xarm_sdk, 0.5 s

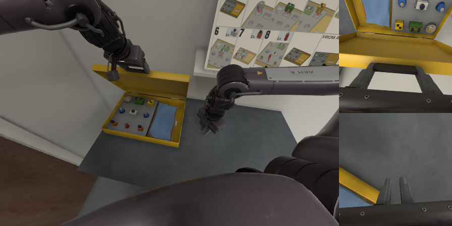R 343 -254 120, 0 1 -100, -96 -27 0, 15. L 568 -2 347, 50 -25 -83, 44 90 0, 80. Base. Head -15 52. Camera 130 -20 599, 59 -16 -79, -26 -97 0
right.set_servo_cartesian([343.0, -253.8, 120.1, 179.9, 0.4, -74.2])
right.set_gripper_position(120)
left.set_servo_cartesian([568.3, -2.4, 346.7, -179.8, 34.3, 153.8])
left.set_gripper_position(618)
base.move(0.0, 0.0, 0.0)
head.move(-15.1, 51.9)

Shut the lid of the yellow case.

right.set_servo_cartesian([342.1, -253.9, 120.5, 180.0, 0.4, -74.2])
left.set_servo_cartesian([530.1, 14.6, 325.3, -179.9, 32.3, 153.9])
left.set_gripper_position(571)
base.move(-0.1, 0.1, 0.0)
head.move(-14.9, 51.9)
